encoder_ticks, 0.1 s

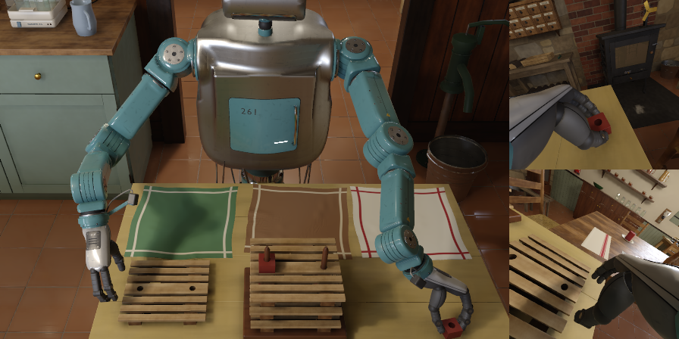R joints 50 38 -19 83 46 -73 18, 637 -337 849, 1 22 -98, 100 -6 0, 68, tips 15 6 124, 21 89 125, 4 89 125. L joints 82 15 -67 29 18 -78 134, 731 396 822, 48 12 -87, 23 -97 -1, 29, tips 15 -23 124, 21 -67 125, 5 -68 125. Torso joints 228. Base. Camera 1398 -28 1779, -78 0 -62, 0 100 0
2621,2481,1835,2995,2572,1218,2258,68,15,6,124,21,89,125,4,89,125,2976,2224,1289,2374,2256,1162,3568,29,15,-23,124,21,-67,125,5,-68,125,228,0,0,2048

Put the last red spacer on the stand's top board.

2621,2482,1835,2995,2572,1218,2258,69,16,5,124,21,89,125,4,89,125,2983,2254,1296,2443,2259,1115,3563,14,16,-36,121,21,-59,124,5,-64,124,228,0,0,2048
